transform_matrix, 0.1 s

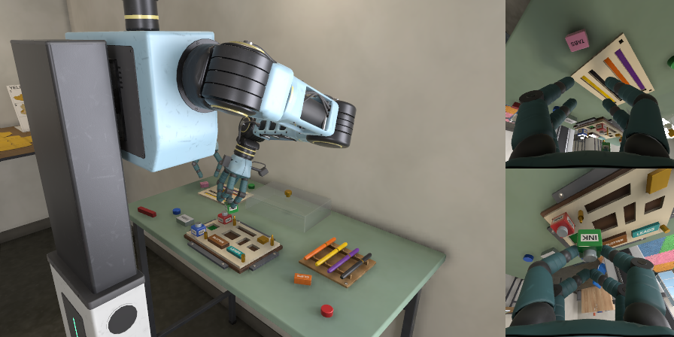R 298 64 110, -42 11 -90, -40 -91 8, 26, tips 19 -21 131, 19 21 131, -19 6 126, -19 -6 126. L 453 338 73, -19 -23 -95, 78 -63 0, 42, tips 19 29 131, 19 -29 131, -19 -28 131, -19 28 131. Base. Camera -318 -652 557, 67 66 -35, 70 -71 0
right matrix: 0.815 -0.400 -0.420 0.298 -0.392 -0.914 0.109 0.064 -0.427 0.076 -0.901 0.110; gripper: 0.026; thumb: 0.019 -0.021 0.131; index: 0.019 0.021 0.131; middle: -0.019 0.006 0.126; ring: -0.019 -0.006 0.126
left matrix: 0.601 0.777 -0.188 0.453 0.741 -0.630 -0.235 0.338 -0.301 0.002 -0.954 0.073; gripper: 0.042; thumb: 0.019 0.029 0.131; index: 0.019 -0.029 0.131; middle: -0.019 -0.028 0.131; ring: -0.019 0.028 0.131
base: 0.000 0.000 0.000

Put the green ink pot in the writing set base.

right matrix: 0.855 -0.276 -0.439 0.281 -0.284 -0.957 0.049 0.083 -0.433 0.083 -0.897 0.109; gripper: 0.011; thumb: 0.019 -0.005 0.126; index: 0.019 -0.005 0.120; middle: -0.019 -0.002 0.122; ring: -0.019 0.002 0.122
left matrix: 0.507 0.848 -0.155 0.460 0.811 -0.530 -0.246 0.357 -0.291 -0.001 -0.957 0.070; thumb: 0.019 0.029 0.132; ring: -0.019 0.027 0.131
